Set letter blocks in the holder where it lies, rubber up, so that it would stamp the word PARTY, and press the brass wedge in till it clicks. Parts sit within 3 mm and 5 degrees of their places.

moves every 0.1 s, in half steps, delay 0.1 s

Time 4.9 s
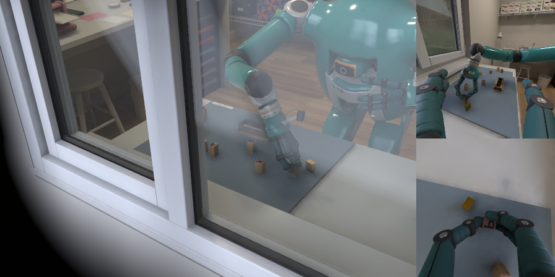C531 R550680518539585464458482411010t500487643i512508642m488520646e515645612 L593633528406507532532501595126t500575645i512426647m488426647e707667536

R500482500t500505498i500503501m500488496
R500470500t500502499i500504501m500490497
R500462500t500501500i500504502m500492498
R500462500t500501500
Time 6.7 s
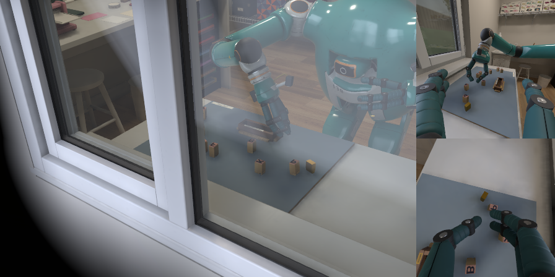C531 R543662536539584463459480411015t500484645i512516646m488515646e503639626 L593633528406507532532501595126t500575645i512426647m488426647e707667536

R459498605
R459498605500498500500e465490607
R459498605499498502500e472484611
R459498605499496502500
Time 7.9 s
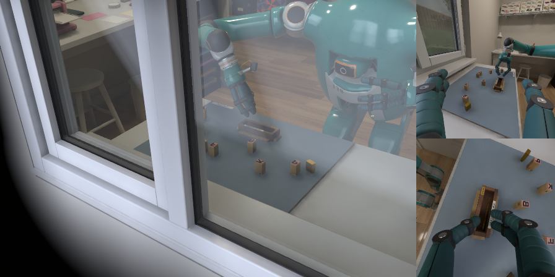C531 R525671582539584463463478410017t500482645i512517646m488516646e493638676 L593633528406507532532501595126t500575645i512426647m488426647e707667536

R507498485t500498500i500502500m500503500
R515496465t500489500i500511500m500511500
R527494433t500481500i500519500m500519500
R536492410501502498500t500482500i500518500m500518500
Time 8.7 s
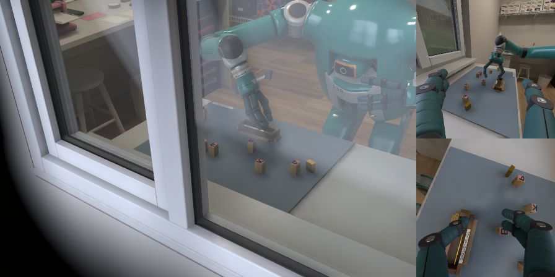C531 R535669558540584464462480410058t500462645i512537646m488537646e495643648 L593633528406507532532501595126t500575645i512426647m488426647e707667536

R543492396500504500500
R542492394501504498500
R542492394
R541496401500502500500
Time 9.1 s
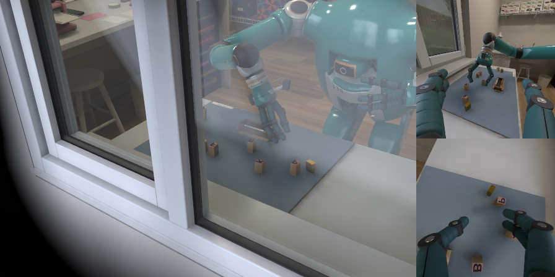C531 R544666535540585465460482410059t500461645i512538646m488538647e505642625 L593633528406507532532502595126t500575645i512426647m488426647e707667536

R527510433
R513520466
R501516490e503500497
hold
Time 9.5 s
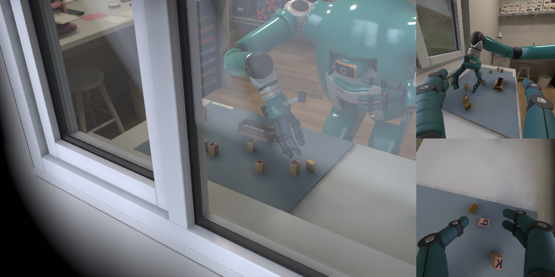C531 R550668520540585465460482410059t500461645i512538646m488538647e515640611 L594633528406507532532501595126t500575645i512426647m488426647e707667536

hold
hold
R500512500t500504500i500496500m500496500
R500524500t500512500i500488500m500488500
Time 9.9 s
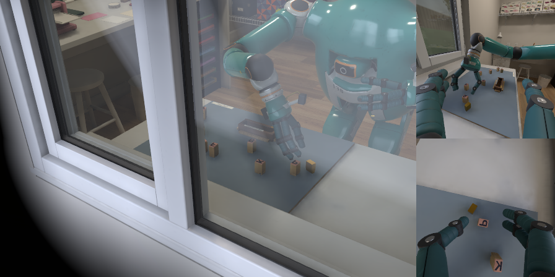C531 R550669520539585465459482410059t500461645i512538646m488538647e514639612 L593633528406507532532501595126t500575645i512426647m488426647e707667536

R500538500t500512500m500488500
R500546500t500512500i500488500m500488500
R500542500t500512500i500488500m500488500
R500530500t500504499i500497499m500497499
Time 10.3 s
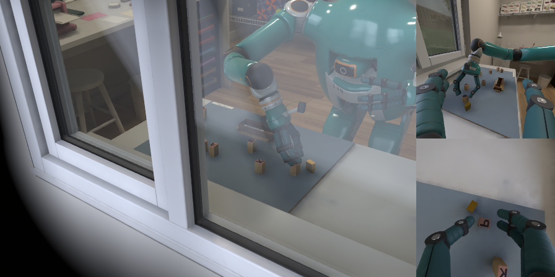C531 R550676520539585465459482410036t500473646i512527646m488526647e514643612 L593633528406507532532501595126t500575645i512426647m488426647e707667536

R500516500500498500500t500514495i500489497m500489497
Rt500501500i500498500m500499500
Rt500511497i500491498m500491498
Rt500520491i500486495m500482493
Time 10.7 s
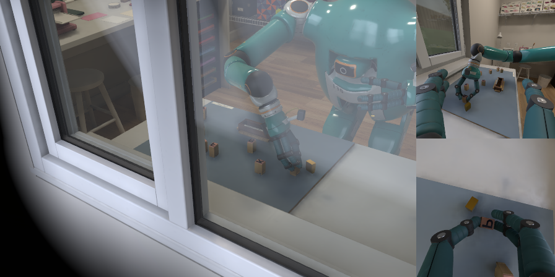C531 R550680520540585465460482410018t500483644i512517645m488519646e515645613 L593633528406507532532501595126t500575645i512426647m488426647e707667536

Rt500526486i500482492m500477490
Rt500518491i500490496m500479492
Rt500515494i500498500m500480494
Rt500510496i500503502m500483495
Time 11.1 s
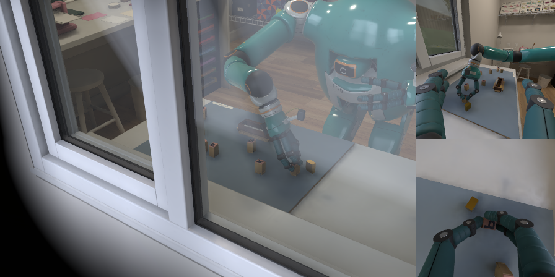C531 R550680520540585465460482410008t500488642i512506641m488521646e515645613 L593633528406507532532501595126t500575645i512426647m488426647e707667536

Rt500504499i500506503m500488496
Rt500502500i500506503m500489497
R500492500t500501500i500506502m500490497
R500480500t500501500m500492498
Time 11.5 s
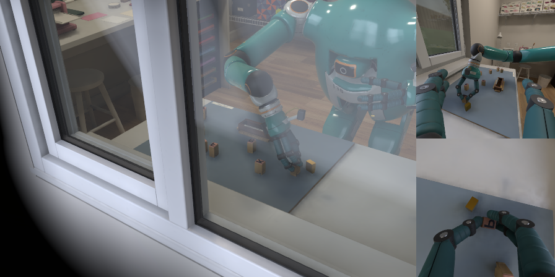C531 R550680520540585465460482410013t500486644i512511645m488521647e515645613 L593633528406507532532501595126t500575645i512426647m488426647e707667536

R500466500t500499500m500493498
R500458500i500502500m500494498
R500462500
R500474500t500504499i500499500m500494498
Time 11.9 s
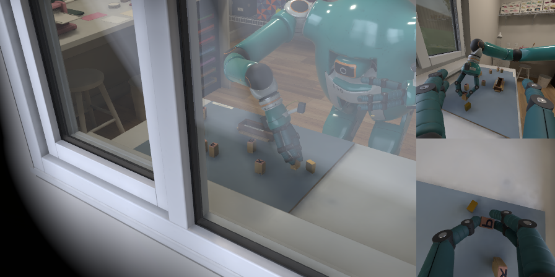C531 R550674520540585465460482410017t500483645i512515645m488519646e515642612 L593633528406507532532501595126t500575645i512426647m488426647e707667536

R500486500t500507498i500497500m500493498
Rt500509497i500496499m500492498
Rt500508497
Rt500506499i500499500
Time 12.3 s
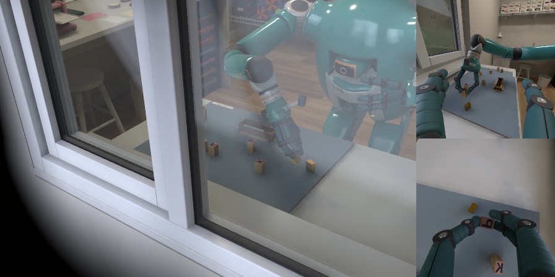C531 R550670520540585465460482410015t500484645i512513645m488519646e514641611 L593633528406507532532501595126t500575645i512426647m488426647e707667536

R500496500t500502500i500502501m500493498
R500484500t500501500i500503501m500494498
R496470507i500503501m500495499
R483464538
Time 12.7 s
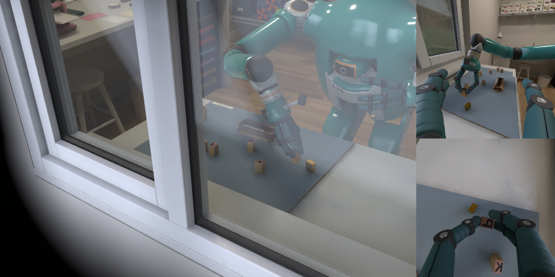C531 R550669520540585465460482410016t500483646i512514645m488519647e514640611 L593633528406507532532501595126t500575645i512426647m488426647e707667536

R468468573t500501499i500502500m500496499e449494559
R460482598500498500500i500502500m500497499e438502584
R457494604
R458500604500498500500m500496499
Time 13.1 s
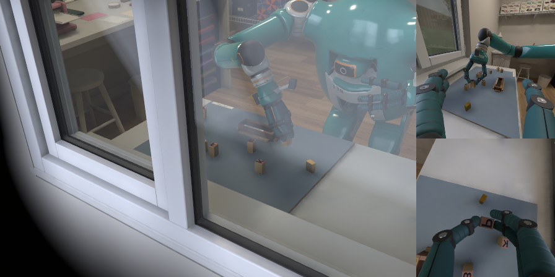C531 R545662534539585465460481410018t500482645i512516646m488519647e505639623 L593633528406507532532501595126t500575645i512426647m488426647e707667536

R458500604500496500500t500505498i500498499m500494498
R459500605t500507498i500496499m500493498
R457500604500498500500t500507498m500493498
R456500605500498500500t500507498m500492498
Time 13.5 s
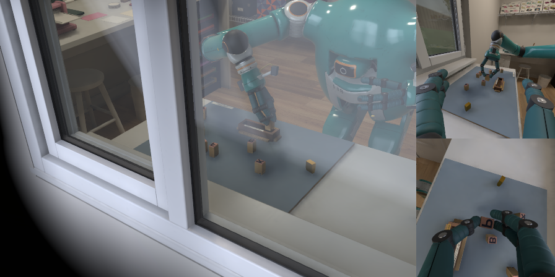C531 R536662556540585465462480410017t500483645i512515645m488518647e496641644 L593633528406507532532501595126t500575645i512426647m488426647e707667536

R459504602500496500500t500505499m500493498
R462524592t500503499i500501500m500494498
R468542576500498500500t500502499i500502501m500495498e500488598
R480546544500498500500t500501499i500503501
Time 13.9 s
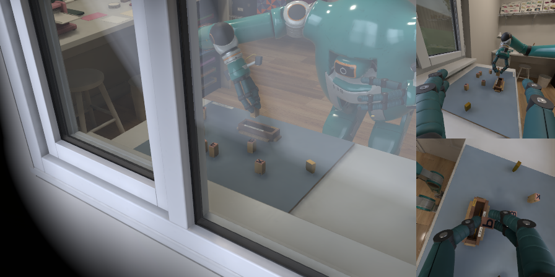C531 R527664577540585465463479409015t500484645i512513645m488519647e492639668 L593633528406507532532502595126t500575645i512426647m488426647e707667536

R491538516t500501500m500496499
R499524502
Rt500503499m500495499
hold
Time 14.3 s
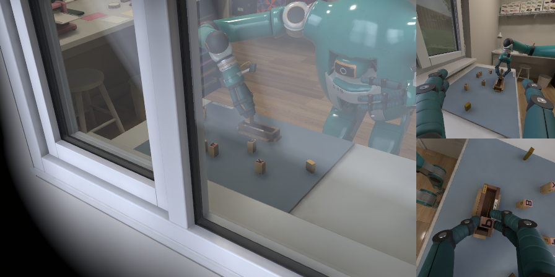C531 R524672583540585465464479409018t500482646i512516646m488519647e493639676 L593633528406507532532501595126t500575645i512426647m488426647e707667536

Rm500496499
Rt500502499
R497502500503500500500
R496502502504502498500
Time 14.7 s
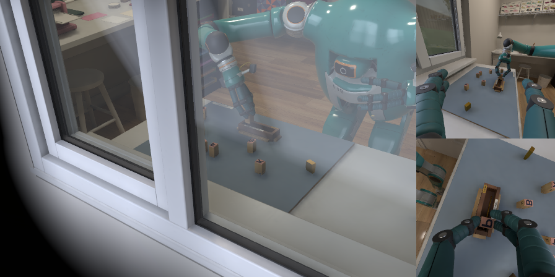C531 R524672583540585465464480409017t500483645i512516646m488519647e493639676 L593633528406507532532501595126t500575645i512426647m488426647e707667536

R496502502504502498500t500503499
R494504500504502498500t500504499i500499500m500495498
R496506499
R499510502t500504499
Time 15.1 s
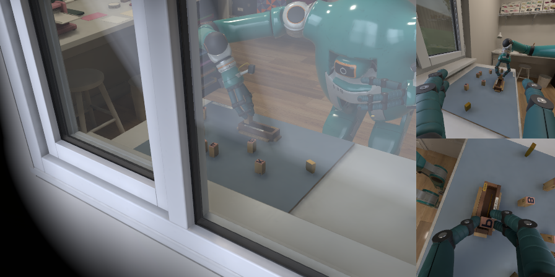C531 R523673583541585467463483409017t500483645i512516646m488518647e493639675 L593633528406507532532502595126t500575645i512426647m488426647e707667536

R500512503
R500514500t500503499m500495499
R498512499i500501500
R497512500t500502499m500496499
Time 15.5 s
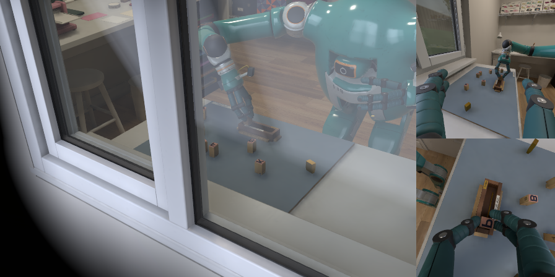C531 R523675584541585468463483409017t500483645i512515646m488519647e493640676 L593633528406507532532502595126t500575645i512426647m488426647e707667536

R496510505t500502500
R496508505i500501500
hold
hold
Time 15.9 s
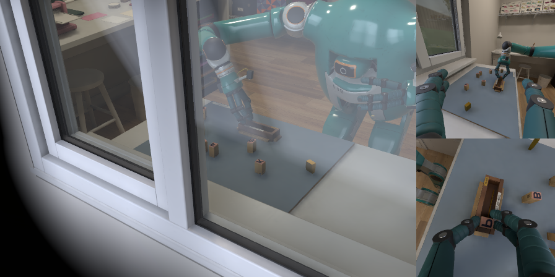C531 R522678584541585467463483409018t500482646i512516646m488519647e493641677 L593633528406507532532501595126t500575645i512426647m488426647e707667536

Rt500502499m500497499
hold
Rt500501499m500498499
Rt500501500m500499500
Rt500499500i500501500m500501500
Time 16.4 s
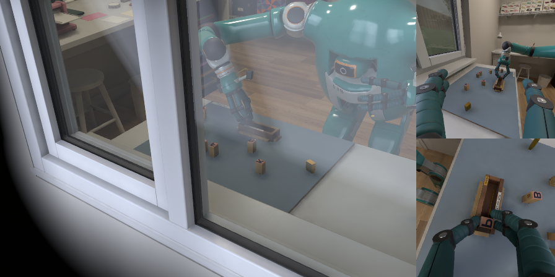C531 R522678584541585467463483409018t500482646i512516646m488519647e493641677 L593633528406507532532501595126t500575645i512426647m488426647e707667536

Rt500498500i500502500m500502500
Rt500496500i500504500m500503500
Rt500495500i500505500m500505500
Rt500488500i500513501m500511500
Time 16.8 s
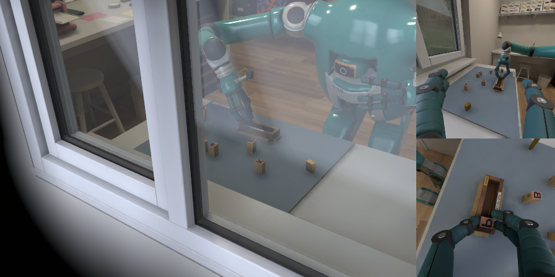C531 R522678584541585467463483409022t500480646i512518646m488521647e493641677 L593633528406507532532501595126t500575645i512426647m488426647e707667536

Rt500482500i500519501m500517500
Ri500515501m500513500
Ri500509500
hold
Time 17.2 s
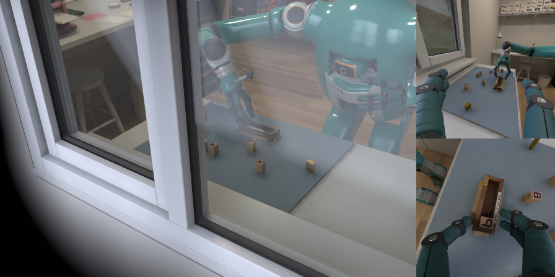C531 R522678584541585467463483409054t500464646i512535647m488535647e493641677 L593633528406507532532501595126t500575645i512426647m488426647e707667536

Rt500499500
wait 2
R500498500
R500482500
R499466502499496504500
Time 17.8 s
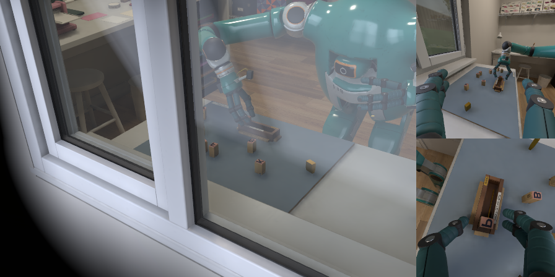C531 R522677584541585468463483409060t500461646i512538647m488538647e493641677 L593633528406507532532501595126t500575645i512426647m488426647e707667536

R489458506493480518500
R481458513487462531500
R478470516484452537500
R478482516484448539500
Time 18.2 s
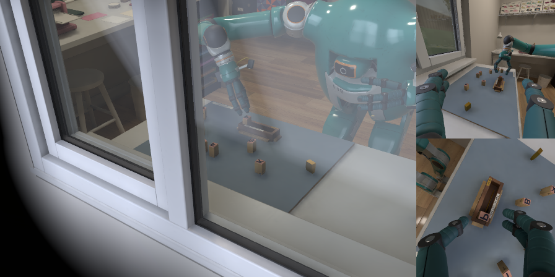C531 R519669586533589468484472405060t500461646i512538647m488538647e492637676 L593633528406507532532501595126t500575645i512426647m488426647e707667536

R480492514487448539500
R480494514490446539500
R480496514493444539500
R481498513496444539500
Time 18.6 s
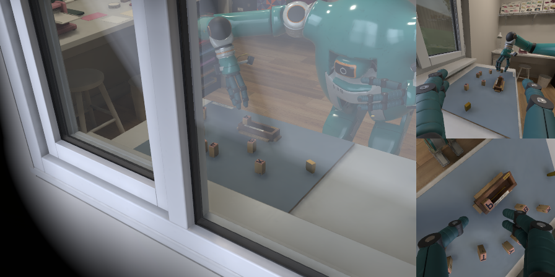C531 R515667589519594471531466411060t500461646i512538647m488538647e492633677 L593633528406507532532501595126t500575645i512426647m488426647e707667536

R481498513497444537500
R481498513500442537500
R481498513502442534500
R482500511505442534500
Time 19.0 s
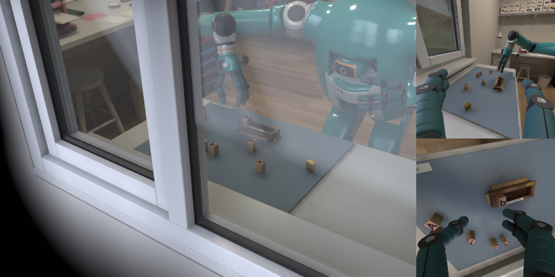C531 R510667592505596474572479434060t500461646i512538647m488538647e492631677 L593633528406507532532501595126t500575645i512426647m488426647e707667536

R482500511506440532500
R482498511509440532500
R484498512512440529500
R485498511515440529500
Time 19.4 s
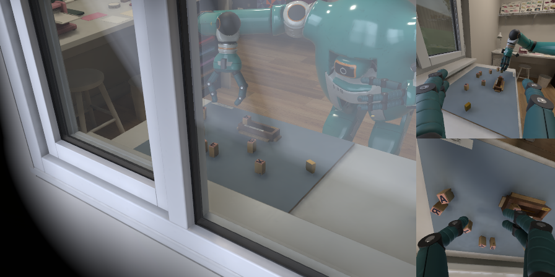C531 R506666594492597479596502472060t500461646i512538647m488538647e492630677 L593633528406507532532501595126t500575645i512426647m488426647e707667536

R482500511516440527500
R482498511517440526500
R482500511520442526500
R482500511523442523500
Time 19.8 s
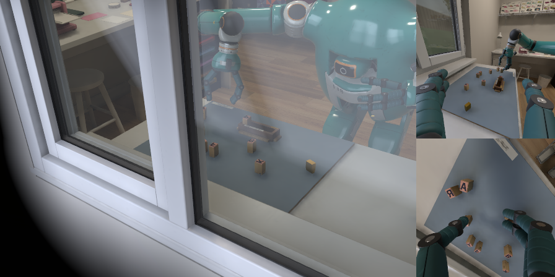C531 R502666597481597485596522517060t500461646i512538647m488538647e492628676 L593633528406507532532501595126t500575645i512426647m488426647e707667536

R482498511526440522500
R481498513527440521500
R482498511528442519500e500476494
R481500513531444516500e500472494
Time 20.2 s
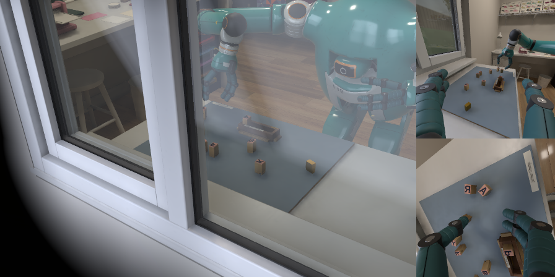C531 R498666600470595493575528560060t500461646i512538647m488538647e492627674 L593633528406507532532501595126t500575645i512426647m488426647e707667536

R478498513534444516500e501474490
R478500513535444515500e500476494
R478498513536444513500e501476490
R477502514539444510500e501478490
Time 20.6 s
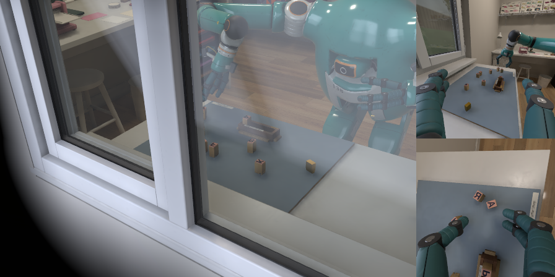C531 R493665602462592501544518588060t500461646i512538647m488538647e492621672 L593633528406507532532502595126t500575645i512426647m488426647e707667536

R474502515540446509500e502472494 Le500498500
R474506515539450507500e502478494
R482514511529462504500e503482497
R489518506517478502500e502488494
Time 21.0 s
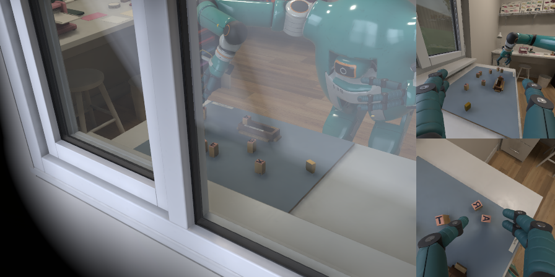C531 R487666606453587511502488599060t500461646i512538647m488538647e492616671 L593633528406507532532501595126t500575645i512426647m488426647e707667536

R496514505509490502500e501494496
hold
R501500498
hold
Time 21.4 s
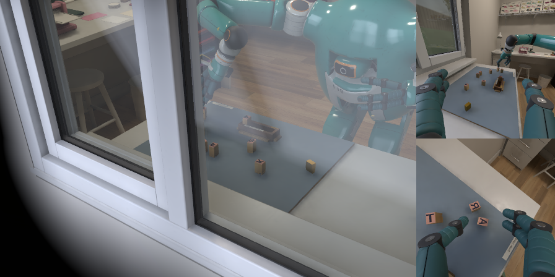C531 R487669607451586513496483598060t500461646i512538647m488538647e492614670 L593633528406507532532501595126t500575645i512426647m488426647e707667536

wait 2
R499512502t500509500i500491500m500491500
R499524502t500512500i500488500m500488500
R497540500t500512500i500488500m500487500
R497548500t500513500i500487500m500487500
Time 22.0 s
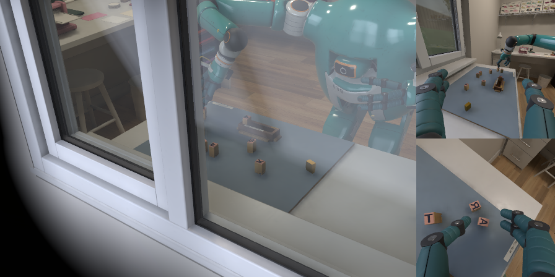C531 R486671607451586513496483598047t500467646i512532647m488531647e492615670 L593633528406507532532501595126t500575645i512426647m488426647e707667536

R500542500t500504499i500497499m500497499
R500530500t500514496i500489497m500489497
R500516500t500505500i500495500m500495500
R500506500t500511497i500491498m500491498
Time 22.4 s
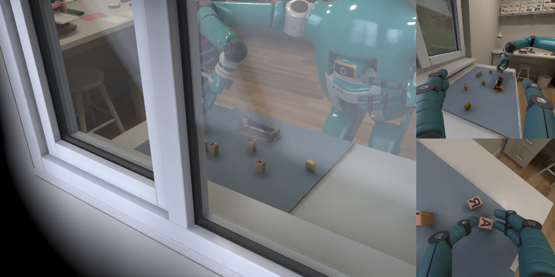C531 R486680607451586513496483598025t500479645i512521646m488521646e492619670 L593633528406507532532501595126t500575645i512426647m488426647e707667536

Rt500518492i500486495m500484494
Rt500522489i500485493m500481492
Rt500515493i500493497m500483493
Rt500512495i500498500m500482494
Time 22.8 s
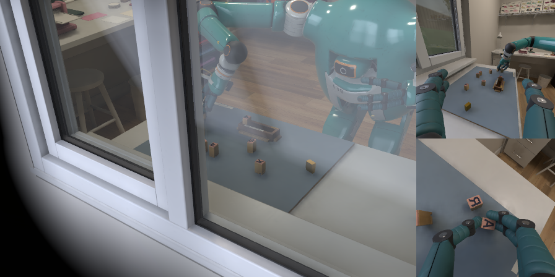C531 R486680607451586513496483598010t500487643i512507642m488520647e491619669 L593633528406507532532501595126t500575645i512426647m488426647e707667536

Rt500509497i500502502m500484495
Rt500508498i500502502m500485496
Rt500506498i500503502m500486496
R500498500t500504498i500503501m500488496
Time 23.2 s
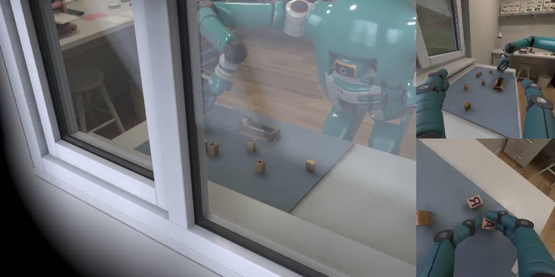C531 R486680607451586513496483598010t500487643i512508643m488520647e492619670 L593633528406507532532501595126t500575645i512426647m488426647e707667536

R500490500t500502499i500504501m500490497
R500480500t500499500i500505501m500492497
R500468500m500493498
R500460500t500502500m500492498
